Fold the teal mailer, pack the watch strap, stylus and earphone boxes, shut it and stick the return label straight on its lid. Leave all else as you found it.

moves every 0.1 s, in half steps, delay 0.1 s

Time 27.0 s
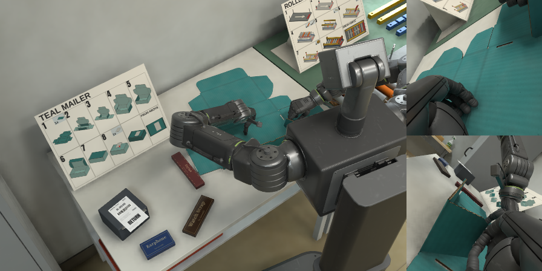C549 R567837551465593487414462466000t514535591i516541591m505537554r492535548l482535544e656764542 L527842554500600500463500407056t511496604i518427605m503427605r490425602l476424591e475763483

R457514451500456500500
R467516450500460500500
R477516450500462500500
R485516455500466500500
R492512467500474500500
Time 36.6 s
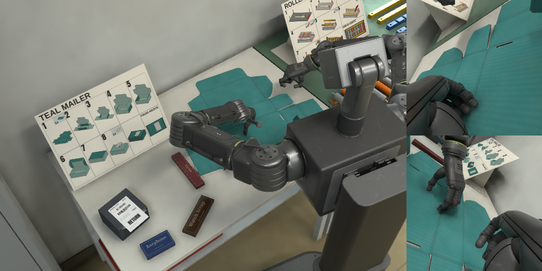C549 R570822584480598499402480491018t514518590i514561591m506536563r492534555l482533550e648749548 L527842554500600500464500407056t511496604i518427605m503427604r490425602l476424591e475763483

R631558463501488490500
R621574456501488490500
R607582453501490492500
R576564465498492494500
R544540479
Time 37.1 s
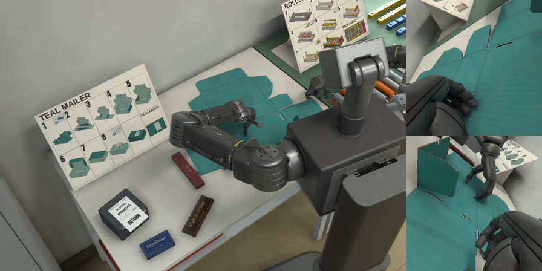C549 R594834577485599498402485484018t514518590i514561591m506536563r492534555l482533550e663752541 L527842554500600500464500407056t511496604i518427605m503427604r490425602l476424591e475763483

hold
hold
hold
R498500500
R494498506500502500500
R474490526498506506500
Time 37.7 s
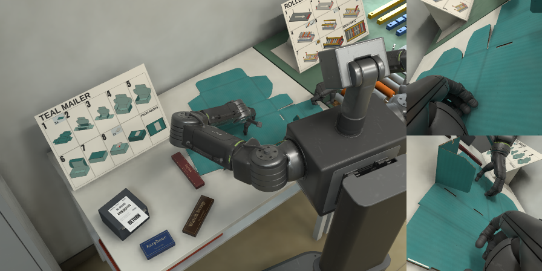C549 R598837575486599497402486483018t514518590i514561591m506536563r492534555l482533550e666754539 L527842554500600500464500407056t511496604i518427605m503427604r490425602l476424591e475763483

R450484553493512510500
R429482569491518515500
R415486577489520517500
R407494572489522519500
R399504565489524519500
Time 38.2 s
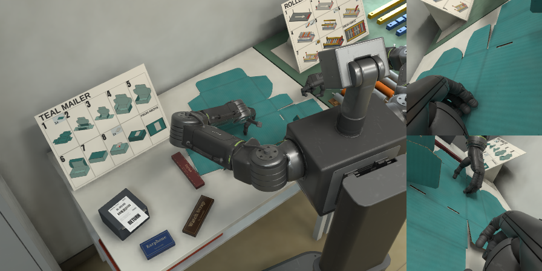C549 R587835585478597494403478492018t514518590i514561591m506536563r492534555l482533550e658757543 L527842554500600500464500407056t511496604i518427605m503428604r490425602l476424591e475763483

R394516555491524519500
R395528543491524519500
R418542527491518517500
R447552513493512516500
R470548502
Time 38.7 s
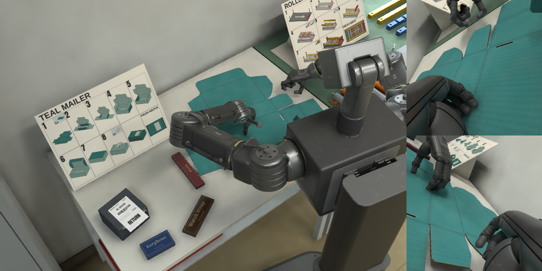C549 R569838594465593490406466508018t514518590i514561591m506536563r492534555l482533550e640767546 L527842554500600500464500407056t511496604i518427605m503427604r490425602l476424591e475763483

R478538495
R473522488
R467508484
R465492484
R467476486502500498500
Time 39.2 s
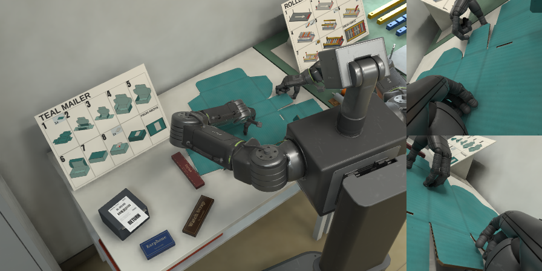C549 R564843593462592490407463510018t514518590i514561591m506536563r492534555l482533550e634774545 L527842554500600501464500407056t511496604i518427605m503427604r490425602l476424591e475763483

R465456486502500494500
R459442481505500492500
R449438477505500490500
R440446472507498488500
R434462468513488489500t499500500
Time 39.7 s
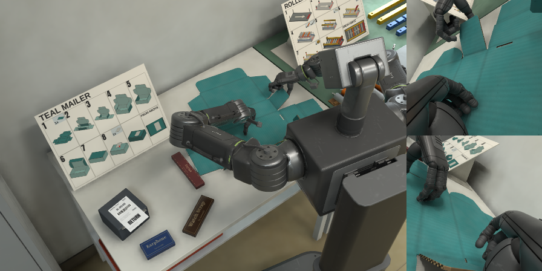C549 R556835590466594493406467509018t514518590i514561591m506536563r492534555l482533550e636766547 L527842554500600500464500407056t511496604i518427605m503427604r490425602l476424591e474763483

R430478463519480487500
R430492463519480489500
R432504467
R436518472506494498500t502502499
R442528474502498504500m500500499
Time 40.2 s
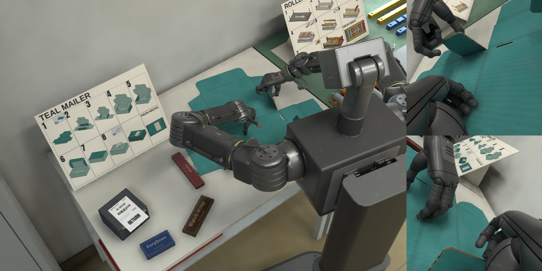C549 R543832584473596499404473497020t512516591i514561591m505537563r492534555l482533550e630759549 L527842554500600500464500407056t511496604i518427605m503427604r490425602l476424591e475763483

R449538477499500510500
R457544479499500512500
R467550484499500512500
R477550488
R486538493500500506500
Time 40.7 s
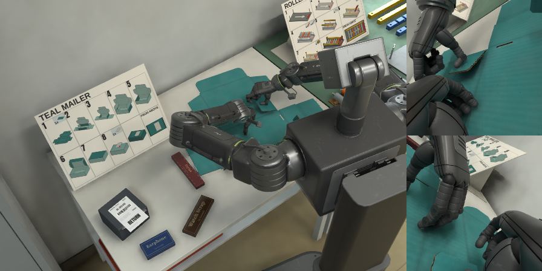C549 R534840579468595499406467496018t514518590i514561591m505537562r492534555l482533550e622769546 L527842554500600500464500407056t511496604i518427605m503427604r490425602l476424591e475763483

hold
R498504500
R502494502
R510476507500500496500
R523456512501500490500t501500501
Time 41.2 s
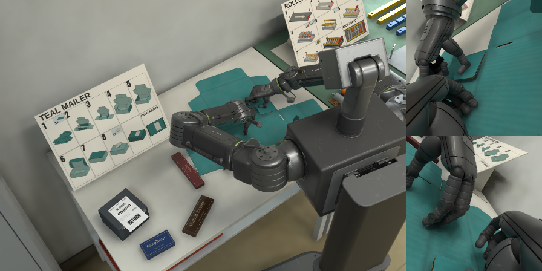C549 R533841579467594499406466496018t514518590i514561591m505537562r492534555l482533550e621771546 L527842554500600500464500407056t511496604i518427605m503427604r490425602l476424591e475763483

R537440518501500484500t500500501
R549438521501500482500
R547444521e527422516
R543450521e525440512
R537456518498500496500e526452506
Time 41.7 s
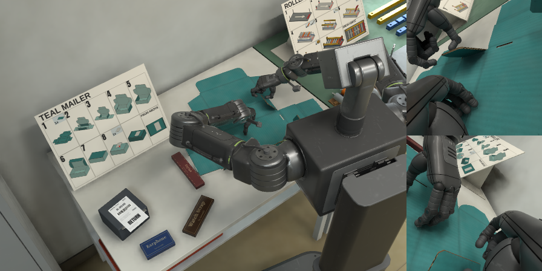C549 R541831582475597500403475496018t514518591i514561591m505537562r492534555l482533550e626759549 L527842554500600500464500407056t511496604i518427605m503427604r490425602l476424591e475763483

R541458517e532464504
R567460513498498496500
R600462511500494494500
R626472504501492492500
R640484497501490492500
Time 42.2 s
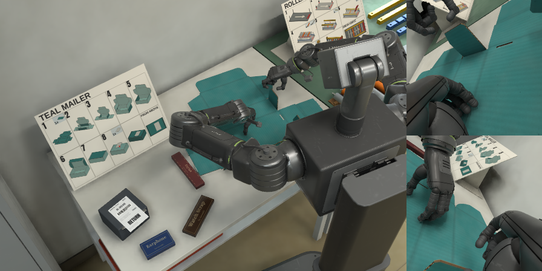C549 R553823585477597500403477495018t514518591i514561591m505537562r492534555l482533550e635750550 L527842554500600500463500407056t512496604i518427605m503427604r490425602l476424591e475763483

R645502490499488492500
R644520480499488492500
R638540471499488492500
R631558465501488490500
R621576458501488490500
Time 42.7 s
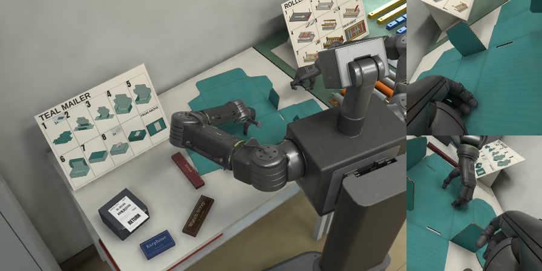C549 R580825582482598499402482488018t514518591i514561591m505537562r492534555l482533550e654747546 L527842554500600500464500407056t511496604i518427605m503427604r490425602l476424591e475763483

R607582455501490492500
R576564465498492494500
R544538477
hold
R504506496
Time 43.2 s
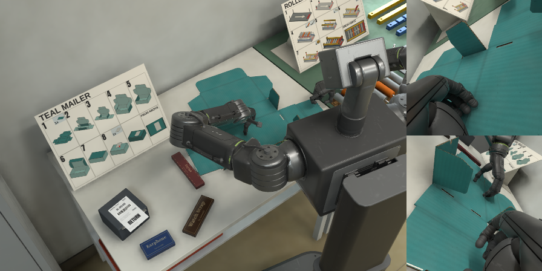C549 R597837575486599498403486483018t514518591i514561591m505537562r492534555l482533550e664752540 L527842554500600501464500407056t511496604i518427605m503427604r490425602l476424591e474763483

hold
hold
R500532502503500492500
R502560502507500486500
R502564502
R500548500
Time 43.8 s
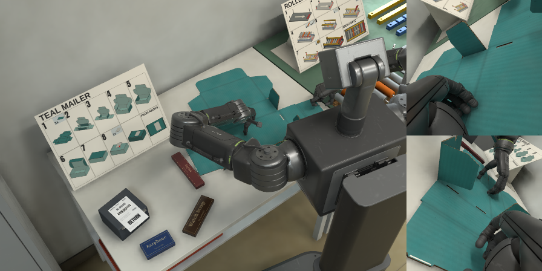C549 R598840575489599499402489482018t514518591i514561591m505537562r492534555l482533550e663753541 L527842554500600500464500407056t511496604i518427605m503427604r490425602l476424591e475763483

R494524500498502502500
R490508497493500514500
R488502495488500525500
R488500495484500535500
R490496495481500541500t500499500
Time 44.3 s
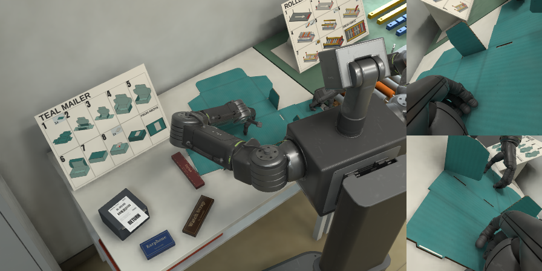C549 R597845575485599497403485483018t513518590i514561591m505537562r492534555l482533550e662759541 L527842554500600500464500407056t511496604i518427605m503427604r490425602l476424591e475763483

R492492497481500543500t500499501
R494490498486500533500
R492488497i500498500
R490482497i501495500
R488472495t501501499
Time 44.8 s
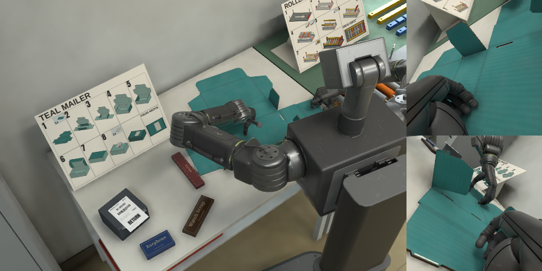C549 R596843574466593488408464485020t513516591i514561591m505537562r492534555l482533550e662765539 L527842554500600501464500407056t511497604i518427605m503428604r490425602l476424591e475763483

R484458493i501495501
R479448491i500497500
R471442486t501505498i500498499
R467444486t501507498i500498498m500500499r500500499l500500499
R484460493t501506498i500501499
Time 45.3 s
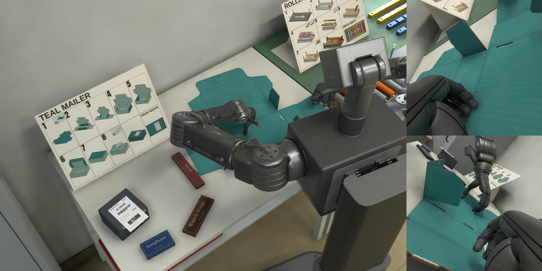C549 R594836574464593488408463485018t513515591i515554591m505537562r492534555l482533550e665760538 L527842554500600501464501407056t511497604i517428605m503428604r490425602l476424591e474763483

R504484502t501502500i499505501r500500499
R519514511500500500500t501499500i499507501m500500501r500500501l500500501
R527540512500500498500t500498501i499506501
R525556512502500496500
R521564509502500494500
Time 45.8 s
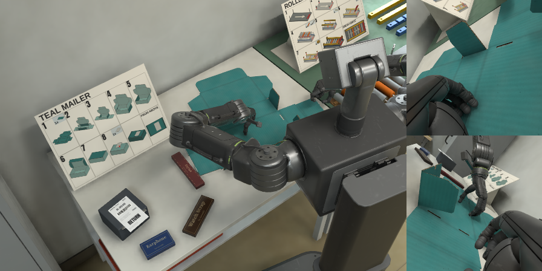C549 R595833574464592487409462485018t514518590i514560591m505537562r492534555l482533550e666759538 L527842554500600500464500407056t511496604i518427605m503427604r490425602l476424591e475763483

R512558507505500492500
R502548502505500490500
R490532495502502494500
R480514493500502500500
R479496491498500506500
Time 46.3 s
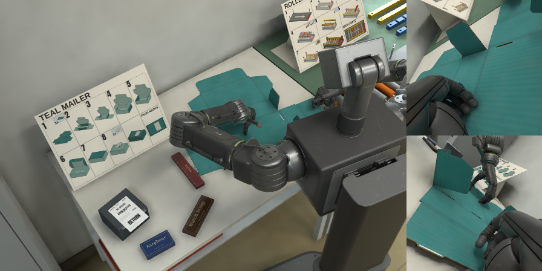C549 R597844575468594489407467485019t513518591i514561592m505537562r492534556l482533550e663764539 L527842554500600500464500407056t511496604i518427605m503427604r490425602l476424591e475763483

R479482491497500508500
R480470493t501500499
R479458491e510472503
R469446486500500498500t502502499
R459434481502500494500
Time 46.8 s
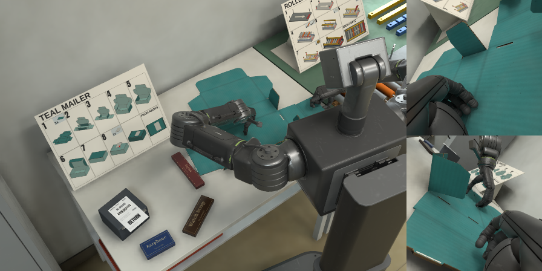C549 R595840574465593489408464485021t513515591i514561592m505537562r492534556l482533550e665761539 L527842554500600501464501407056t511497604i517428605m503428604r490425602l476424591e474763483

R444424474505500486500t502504499
R432418469507500482500
R422418465507500478500t502504500
R416422462509500479500
R410428460510500477500
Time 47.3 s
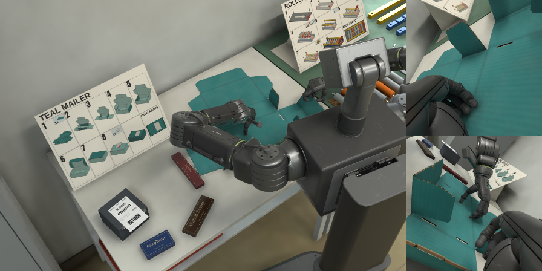C549 R586827570474596492405473484019t514517590i514561592m505537562r492534556l482533550e665751540 L527842554500600500464500407056t511496604i518427605m503428604r490425602l476424591e475763483

R405438458510500477500e434414530
R401448455509500479500e416418530
R399462453509500481500
R401476455507500484500
R410488460507500486500t500502500
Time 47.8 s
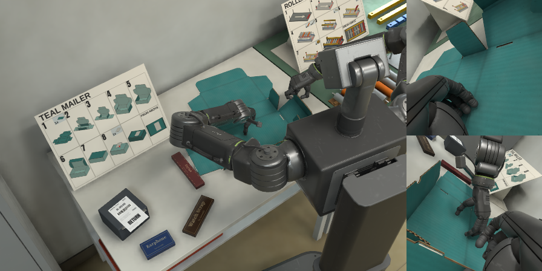C549 R568815562488599498402488483018t514518590i514561592m505537563r492534556l482533550e653735546 L527842554500600500464500407056t511496604i518427605m503428604r490425602l476424591e474763483

R440496472
R475498488
R525498512500500504500t500500501
R568500531495500510500
R599508545493500514500
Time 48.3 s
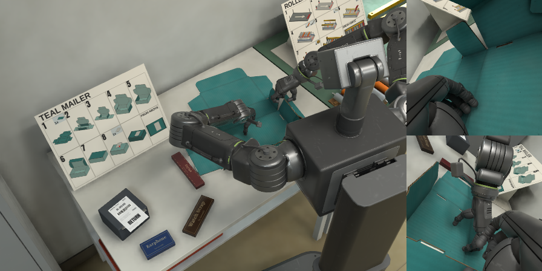C549 R559813558493600501402494483017t514519591i514561592m505537563r492534556l482533550e644728547 L527842554500600500463500407056t512496604i518427605m503427604r490425602l476424591e475763483

R615518552493500514500t499499500
R619528554e607572465
R615532552e591566464 Le506506504
R601514547
R584494538
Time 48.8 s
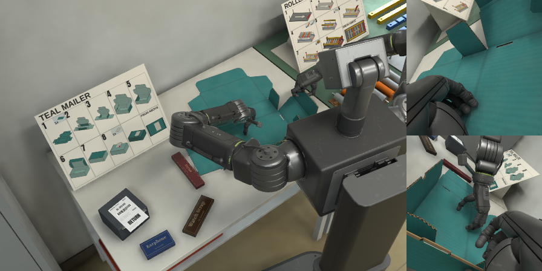C549 R578816567486599498402486483018t513518591i514561592m505537563r492534556l482533550e661739542 L527842554500600500464500407056t511496604i518427605m503427604r490425602l476424591e474763483

R554484526
hold
hold
hold
hold
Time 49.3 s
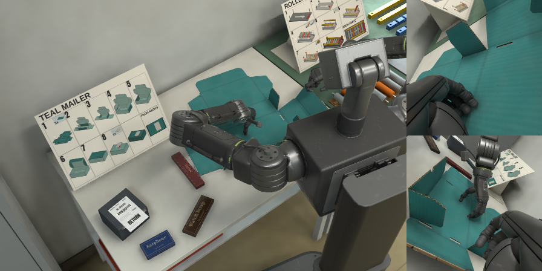C549 R590815572486599498402486483018t513518591i514561592m505537563r492534556l482533550e669742538 L527842554500600501463501407056t511497604i518427605m503428604r490425602l476424591e475762483

hold
R500496498509502513500t500494500i500505500 L497480484502502498500
R500492496518506525500t499489501i499511502 L494436472506504496500
R501486492526508536500t499488505i499512505 L493396453510506495500
R499480484531510540500 L492370435514506495500t500501500i500499500l501501500
R495474478531512542500t500496503 L492378407516508493500e432446409
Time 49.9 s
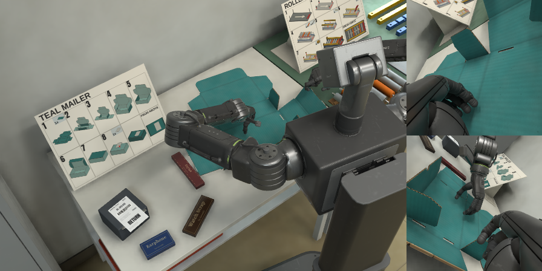C549 R589815572477597505404478484033t513509593i513571594m505537563r492534556l482533550e673744535 L526836552501600503462503407055t512494604i518426605m503426605r490425602l476424591e470759479

R489470477533514540500 L491398389519508491500
R474464474532520538500 L495428371519510489500l500501501
R454460467532524532500 L503456360519510489500
R423460453523528522500 L516486353519510489500l500500501
R396464439513530509500 L526504357519510491500l500499500
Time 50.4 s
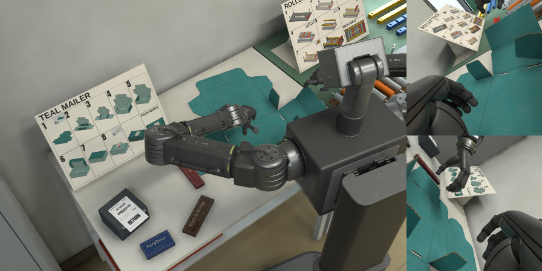C549 R584808568454583530411456487038t513505596i513574597m505537563r492534556l482533550e683751526 L526817529507598516457518411056t512495604i518426605m504426606r490425602l477425592e456755453

R376478432498530494500e419460579 L523510393
R370496433487530481500e375444602 L516508437e493518449
R378518440478528472500e349438604 Le495502482
R391538447472526466500 L503502490500502498500l500499500
R405550454468524466500
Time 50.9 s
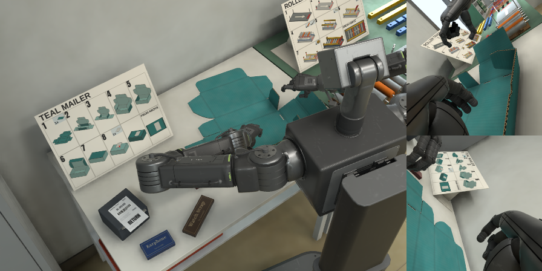C549 R563805558463586536409459504038t513505596i513574597m505537563r492534556l482533550e668745539 L529818514511597523455525414056t512495604i518426605m504426606r490425602l477424592e455760442

R415558458464522466500
R426566465462522467500
R438576474462520469500
R453586483462520471500
R467590490462520475500 L502500500
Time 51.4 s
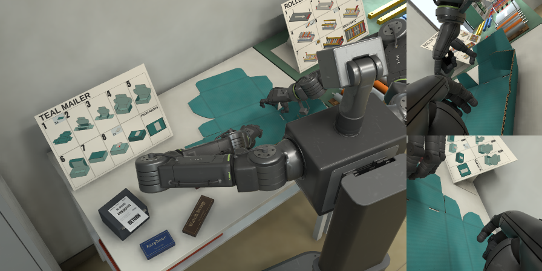C549 R547817550488598517405484525038t513505596i513574597m505537563r492534556l482533550e637739550 L529818513512597522455525415056t512495604i518426605m504426606r490425602l477424591e455759442

R480568493471516484500
R490540495
hold
hold
hold
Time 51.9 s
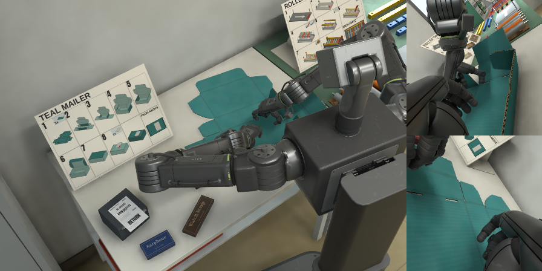C549 R542829548500600500406500535038t513505596i513574597m505537563r492534556l482533550e624741551 L529818513512597522455525415056t512495604i518426605m504426606r490425602l477424591e455759442

hold
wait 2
R504500498
R506500496
L502500496
R506498496
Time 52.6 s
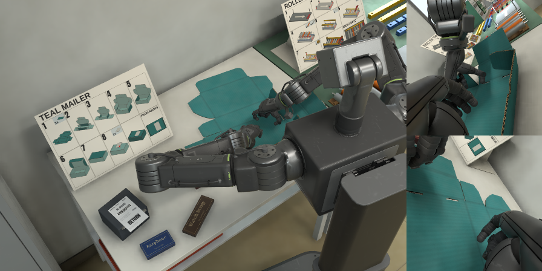C549 R543829548500600500407500535038t513505596i513574597m505537563r492534556l482533550e625741551 L529818513512597522455525415056t512495604i518426605m504426606r490425602l477424591e455759442

hold
hold
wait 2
Lt500503500i499497500m500506498r500503500
Lt500508500i497492500m500523489r500516495l501509502
Lt500512500i496489500m501532473r501536479l504530496
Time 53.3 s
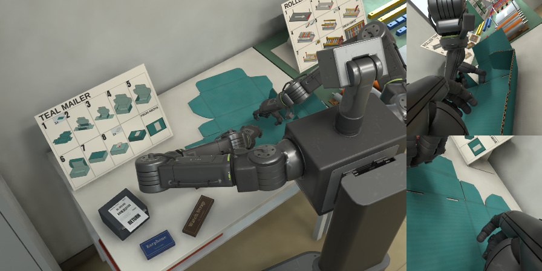C549 R543829548500600500407500536038t513505596i513574597m505537563r492534556l482533550e625741551 L529818513512597522455525415057t512497604i517424605m504430604r490427602l477425592e455759442

Lt501511499i497490499m502528463r502535464l506543476
Lt501508499i498494499m502514470r502522464l503531459
Lr501507475l501511467
Ll499498483
Lm500500498r500500496l500498495
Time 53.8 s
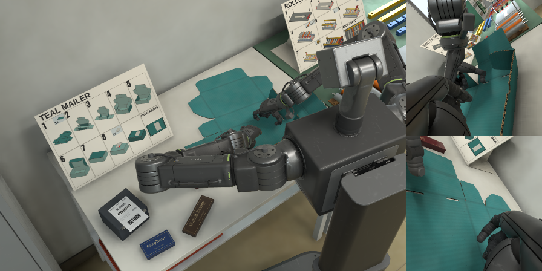C549 R543829548500600500407500536038t513505596i513574597m505537563r492534556l482533550e625741551 L529818513512597522455525415060t513511603i513413604m505463563r492467558l482468554e455759442

Lr500500498l500499497
Rt500498503i500503504m499500506r500499502
Rt500493507i502508507m499503521r500497513l501498506
Rt501488507i504511507m498524537r498514537l500502525 Ll501500499
Rt501489504i505510503m498544534r498540544l497525539
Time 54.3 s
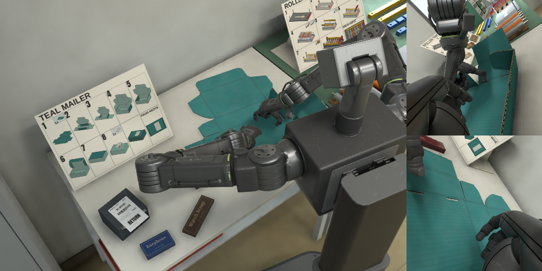C549 R543829548500600500407500535047t513500601i514581602m505537577r492531565l482531554e625741551 L529818513512597522455525415060t513511603i513413604m505463562r492467556l482467551e455759442

Rt500492501i503505501m498544520r498552531l495552529
Ri502502500m501529506r500539510l495547511
Rm501515500r500521499
Rr500511498l498512495
Rl499508496
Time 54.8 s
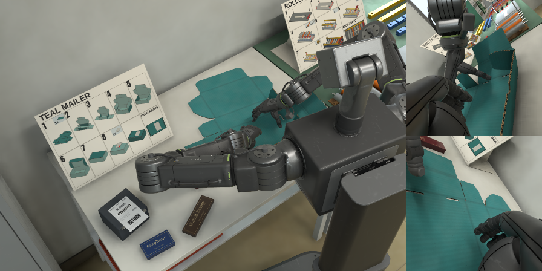C549 R543829548500600500407500535081t513489603i518589604m503589605r490587603l477581589e625741551 L529818513512597522455525415060t513511603i513413604m505463562r492467556l482467550e455759442

Rl499506497
Rl500503498
hold
hold
hold
